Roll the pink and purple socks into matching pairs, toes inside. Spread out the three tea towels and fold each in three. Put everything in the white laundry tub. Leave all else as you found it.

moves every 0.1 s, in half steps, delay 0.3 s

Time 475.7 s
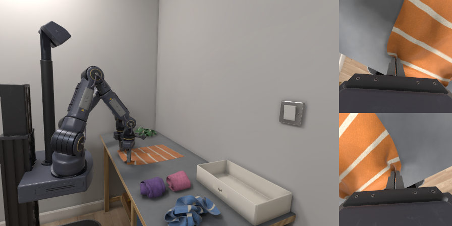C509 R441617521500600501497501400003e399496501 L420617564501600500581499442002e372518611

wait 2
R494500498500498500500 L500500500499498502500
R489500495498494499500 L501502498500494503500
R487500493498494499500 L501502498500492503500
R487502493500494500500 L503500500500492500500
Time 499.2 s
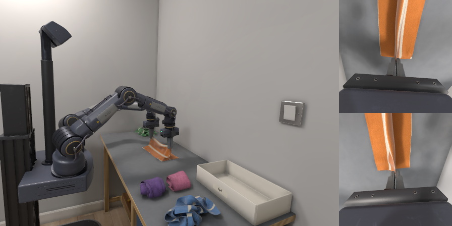C509 R504604548506600503585493552003e442520500 L469604602505600503415506448003e390544617

R519536511 L520536510
R516532509 L516532509501500498500
R511526508 L511524505
R506516505 L508516503
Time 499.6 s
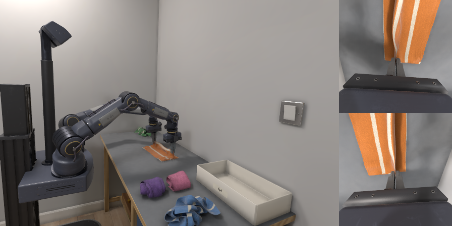C509 R508613550507600504585492552003e446527503 L474613605508600504415509448003e393550616

R501506498
R500502497 L497506500
hold
hold
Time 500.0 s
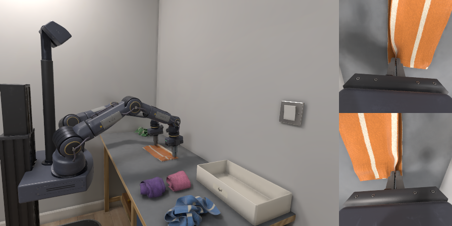C509 R511618552507600505585491552003e448532504 L477617607508600504415509448003e395552615

hold
R511498505500500500540 L510498507500500500540
R521496512500500500540 L521496512500500500540
R521498512500500500540 L522498511500500500540
R516496509500500500540 L516496509500500500540
